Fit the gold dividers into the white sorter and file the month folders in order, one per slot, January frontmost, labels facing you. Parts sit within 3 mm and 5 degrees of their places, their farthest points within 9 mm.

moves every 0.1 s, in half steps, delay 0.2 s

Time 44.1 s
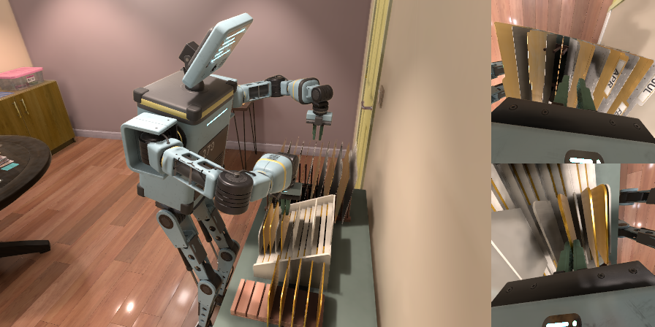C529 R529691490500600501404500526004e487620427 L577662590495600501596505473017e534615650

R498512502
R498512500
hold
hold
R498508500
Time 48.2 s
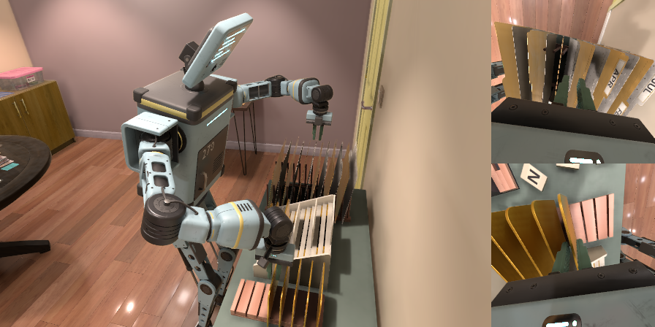C529 R513700423496600502404495526014e445619400 L577662590495600501596505473017e534615650

R500500500500500500485
hold
hold
R500500500
R500496500
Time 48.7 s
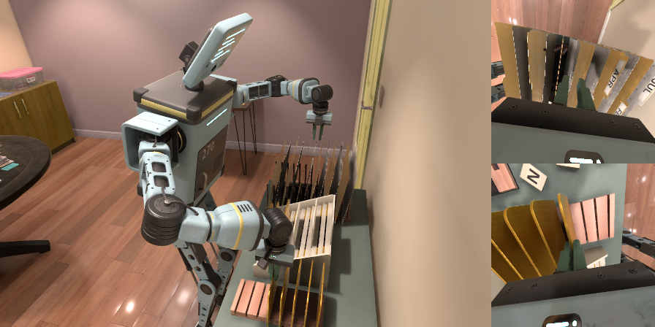C529 R513700423496600502404495526004e445619400 L577662590495600501596505473017e534615650

R500480500
R502458500
R500432500500500498500
R496414501499500496500
R494402499499500496500e476460492
R496400501499500496500e481460495
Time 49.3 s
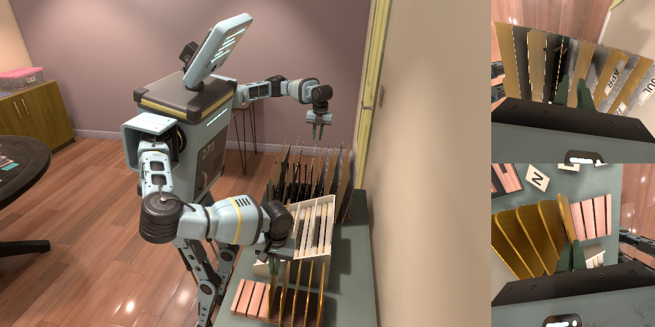C529 R513692423496600502404496526004e444616399 L577662590495600501596505473017e534615650

R506412513e496468499
R516430532500500498500
R525452561
R533466583
R535482595
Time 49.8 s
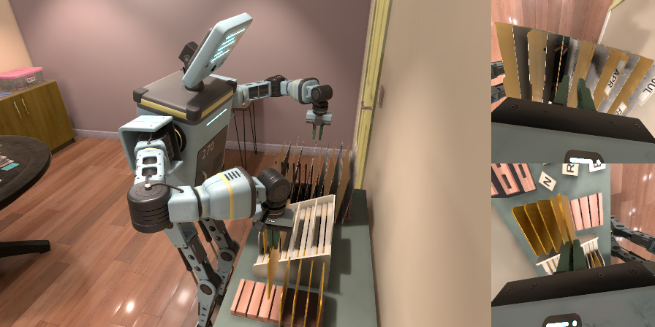C529 R514668426500600501404499526004e441607399 L577662590495600501596505473017e534615650

R534494598e574490529
R533502602500500500500e575490533
R530506600
R528516601
R528522599
